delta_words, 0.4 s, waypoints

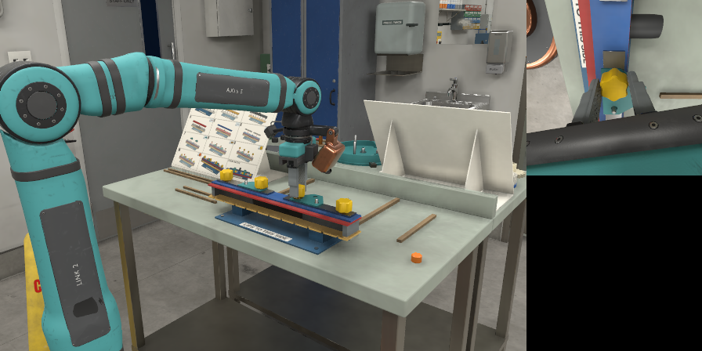R 74 365 1055, 0 100 0, 48 0 88, 35. Base. Camera 477, -1 30 96, 100 3 0

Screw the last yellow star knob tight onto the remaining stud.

R up 1 cw 61 close 34 B500500500
